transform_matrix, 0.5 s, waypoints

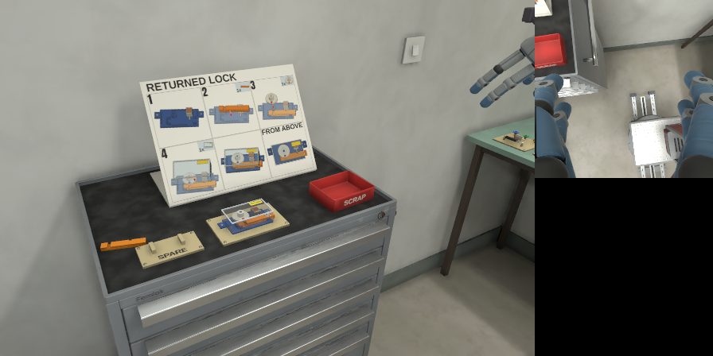R 230 -450 289, -8 -52 -85, -99 10 2, 126, tips 18 -74 147, 18 74 147, -18 74 147, -18 -74 147. Base. Camera 1058 25 525, -42 -77 -48, -88 48 1
matrix: -0.075 -0.994 -0.075 0.230 -0.849 0.104 -0.519 -0.450 0.523 0.025 -0.852 0.289; gripper: 0.126; thumb: 0.018 -0.074 0.147; index: 0.018 0.074 0.147; middle: -0.018 0.074 0.147; ring: -0.018 -0.074 0.147
base: 0.000 0.000 0.000

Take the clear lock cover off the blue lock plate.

base: 0.000 -0.021 0.000
